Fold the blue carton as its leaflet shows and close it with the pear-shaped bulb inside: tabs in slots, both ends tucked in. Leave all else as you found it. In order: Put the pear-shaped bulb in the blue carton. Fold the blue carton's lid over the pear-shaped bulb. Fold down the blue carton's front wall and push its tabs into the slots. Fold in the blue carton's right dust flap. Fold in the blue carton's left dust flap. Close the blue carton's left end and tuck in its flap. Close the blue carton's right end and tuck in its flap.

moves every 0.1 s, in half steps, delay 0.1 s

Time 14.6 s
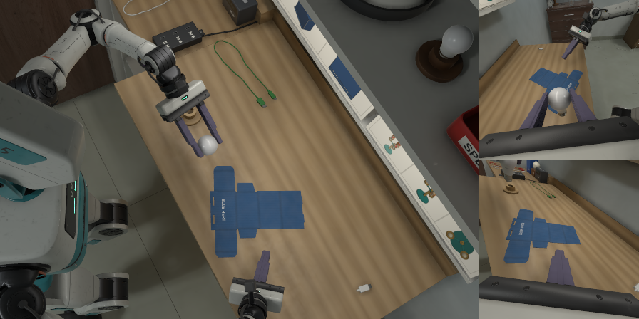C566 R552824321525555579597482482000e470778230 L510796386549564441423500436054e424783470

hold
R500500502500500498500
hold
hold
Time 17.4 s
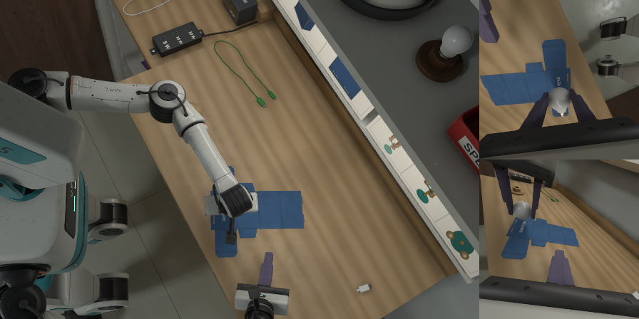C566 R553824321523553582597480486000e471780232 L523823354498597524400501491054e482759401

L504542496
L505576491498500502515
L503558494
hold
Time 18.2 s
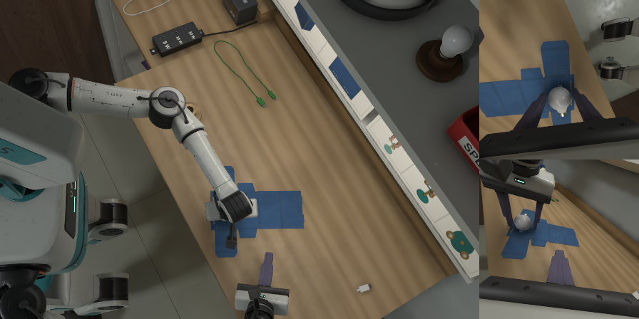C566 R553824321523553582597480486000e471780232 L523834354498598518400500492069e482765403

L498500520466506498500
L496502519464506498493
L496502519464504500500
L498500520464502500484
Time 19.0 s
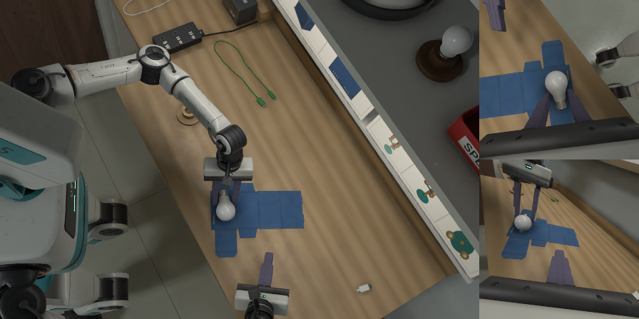C566 R553824321523553582597480486000e471780232 L523834362501594467400500497043e471774436

L498504516466500500500
R500500504 L497508514472500501500
R498506518 L497514510484500500500
R495510533 L499518506
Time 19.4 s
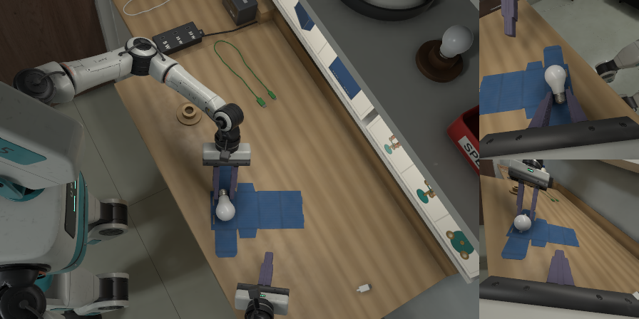C566 R553824322523553582597480486000e471780232 L522835366501584446400500497034e461781446

R496514539e509500513 L498520502
R498514540 L496524502
R498514538 L496532504
R498514538 L494540505
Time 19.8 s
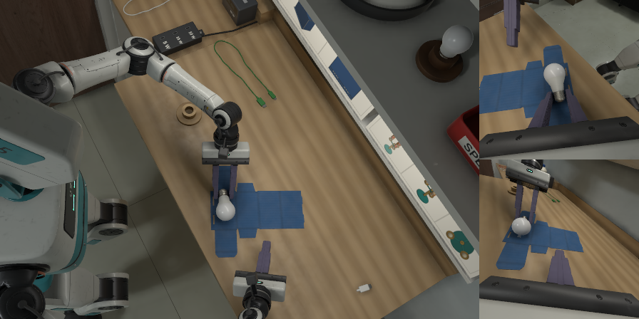C566 R552826330523553582597480486000e473780235 L522836366502583444400501497034e460782448

R498516540 L494542505
R498514538
R500510522
hold
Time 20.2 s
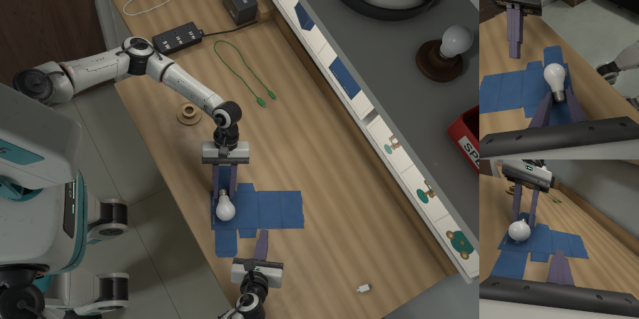C566 R551829339523553582597480486000e475782240 L522836366502582443400501497034e459782448

hold
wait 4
R504504502
R506504501
hold
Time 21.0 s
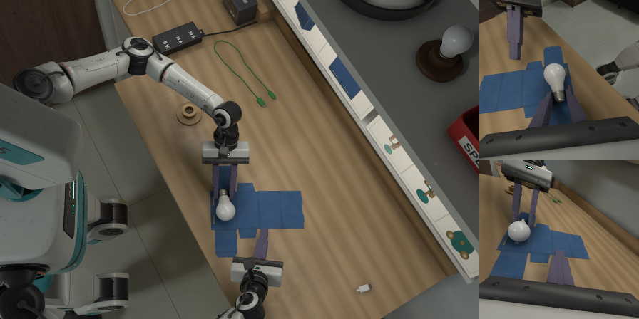C566 R551829339523553582597480486000e476782240 L522836366502582443400501497034e459783448

R502502500498502500500
hold
R502506502500500500500
R499528508
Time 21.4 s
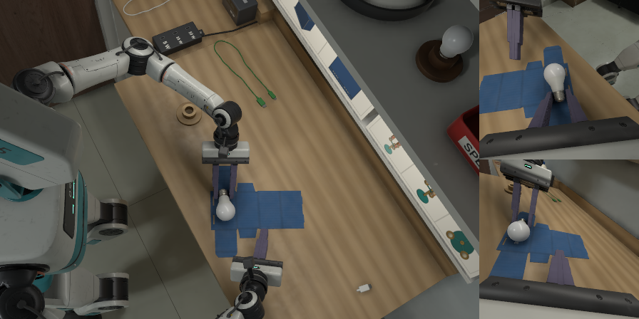C566 R551829339524554581597479485000e476782240 L522836366502582443400501497034e459783448

R495546513500500500500
R491536509500502500500 L494542505506500503500
R490514503
R486508501 L494542503
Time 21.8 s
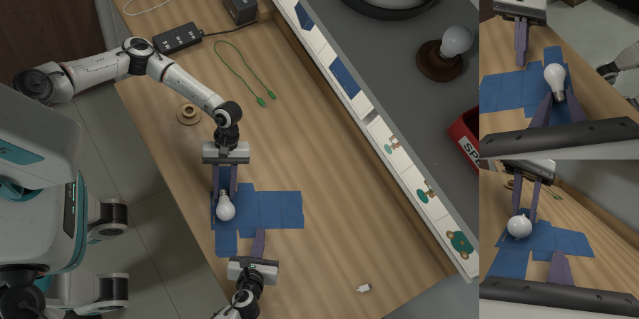C566 R549835340525553581596479484000e474785241 L522836366502582443400500497034e460783448

R486506501
R490498501499498492500
R488490501500498484500
R488484501500498478500
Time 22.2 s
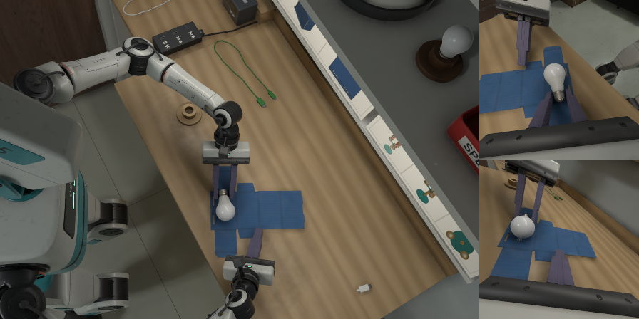C566 R548834340530551581594471484000e472785237 L522836366501582443400500498034e460783447

R486482501499498476500
R484482502501498476500
R482484502501496474500
R480486504501496474500
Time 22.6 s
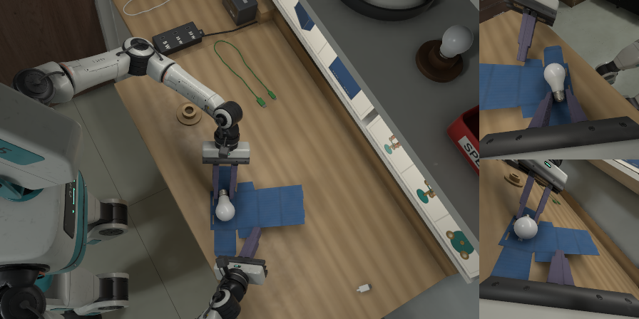C566 R546829340540543581586452483000e468785232 L522836366501582443400500498034e460782447

R476486504499496474500
R474488505499496474500
R474492503499498476500
R476496503500498482500
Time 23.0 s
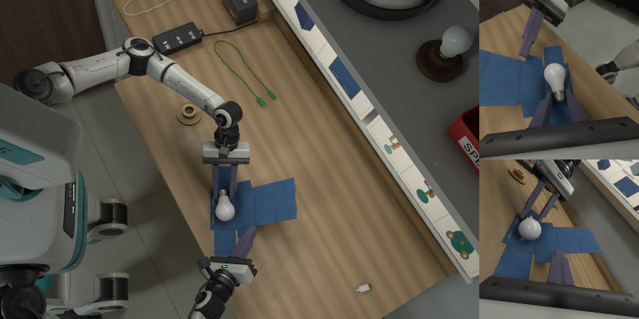C566 R542825340548534581575436483000e465784229 L522836366501582443400500498034e460782447

R476498502499496490500
R474500505
R480500502498498504500
R508492497499500514500
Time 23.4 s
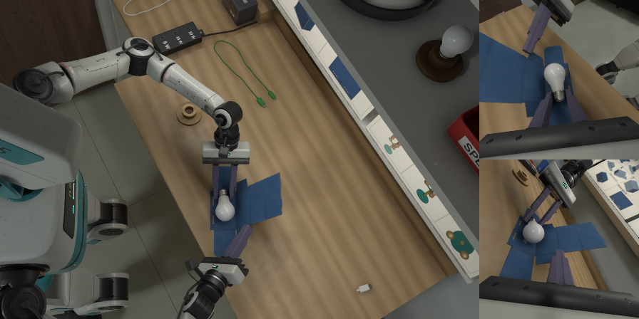C566 R538822340550529582569430483000e462784226 L522836366501582443400500498034e460782447

R535486492499502526500e519486508
R542490496501504532500
R534504498504508534500
R532512499504510534500
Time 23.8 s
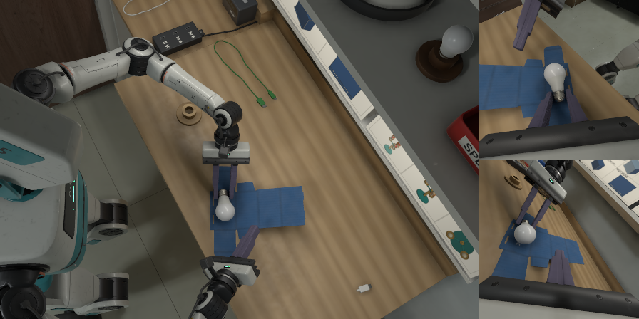C566 R544820339545538581581444481000e465783228 L522836366501582443400500498034e460783447

R532516499504510536500
R532516501504508536500
R532514499504508534500
R530514499504510534500
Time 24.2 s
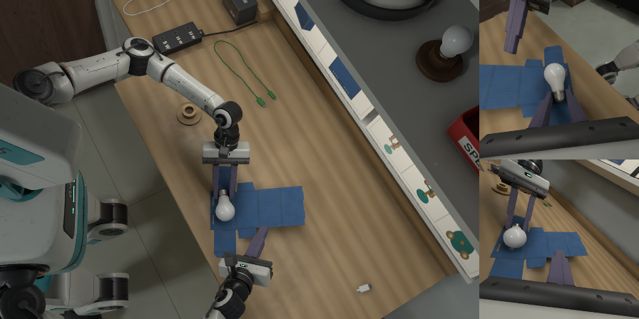C566 R550822339539546579591469473000e470782233 L522836366501582443400500498034e460783447

R532514501504510534500
R532516501504508534500
R534520500503508530500
R549538503506506517500
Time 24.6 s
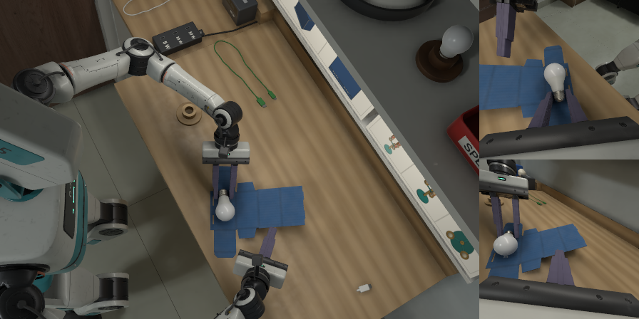C566 R558826338531553579594496466000e477782242 L522836366501582443400500498034e460783447

R559556504509504505500
R538544502508502499500
hold
R504504500
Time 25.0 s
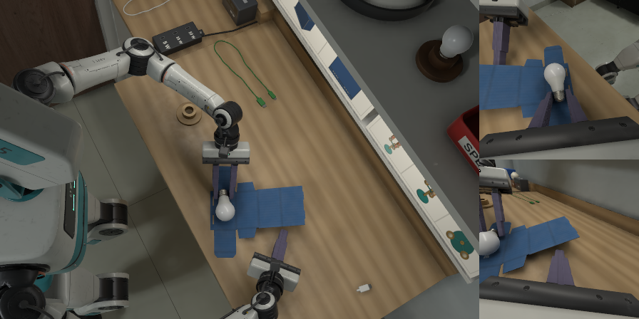C566 R565833339531550581594500465000e479788251 L522836366501582443400500498034e460783447

hold
hold
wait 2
R502510504
R501514512500502502500 L494542503
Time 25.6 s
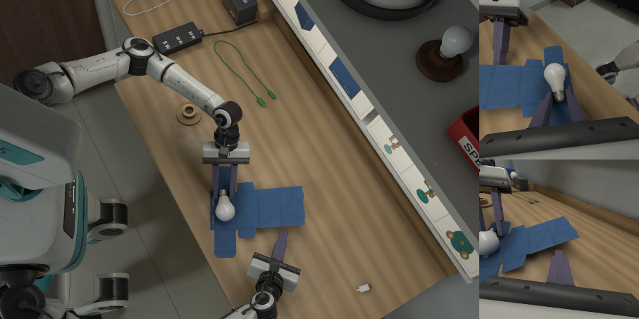C566 R565833339531550581593499464000e479787250 L522836366501582443400500498034e460783447

R501512526 L494542503506500503500
R502504536 L494542501
R497480526
R487458509498496500500
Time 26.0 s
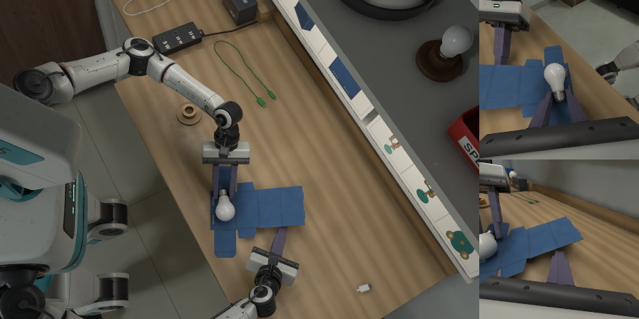C566 R565834344531550581593500464000e480788253 L522836366501582443400500498034e460783447

R466440502496488502500
R444432506494482503500
R428436508494476503500
R418440507498470502500
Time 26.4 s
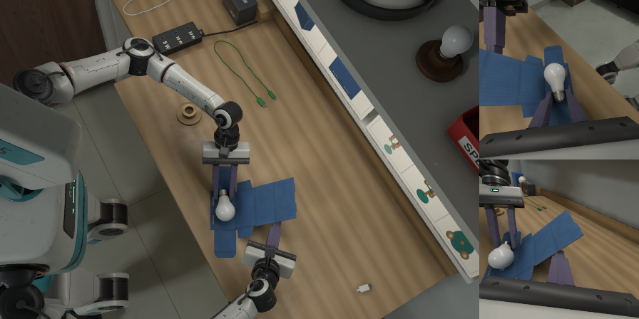C566 R555819346523553582596499473000e480779245 L522836366501582443400500498034e460783447

R414442507500468502500
R414442507500470502500
R415448511500474502500e491474475
R413460515500482500500
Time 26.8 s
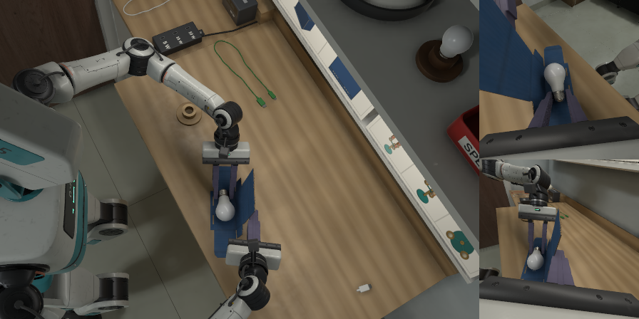C566 R538808347507554584600500492000e478775240 L522836366501582443400500498034e460783447

R414480527500494502500
R417500537502506502500
R422524538500510502500
R425542534500510502500
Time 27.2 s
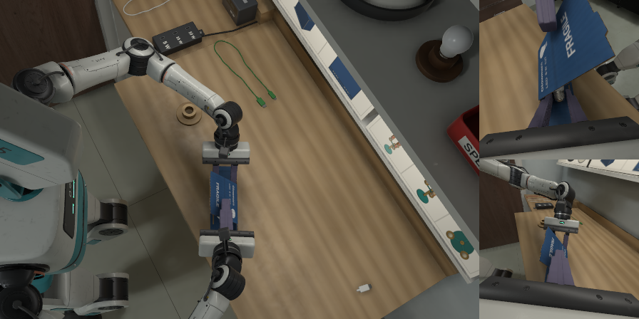C566 R519802353504554584600499496000e475772234 L522836366501582443400500498034e460782447

R434550521502510502500
R443554508500510502500
R456554505500510502500
R468552505500508502500
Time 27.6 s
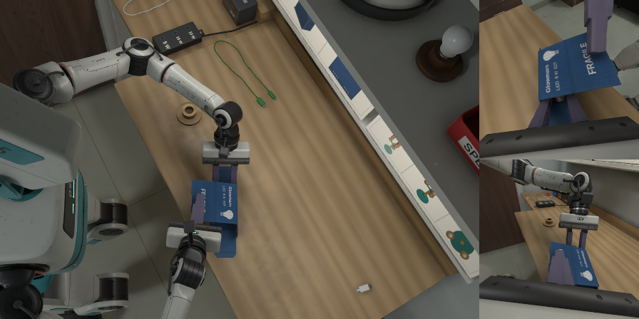C566 R503812357511554584599500488000e472773230 L522836366501582443400500498034e460782447

R482552502500504498500
R496550500499502494500
R510548501501500486500
R520542502500500480500e492524503
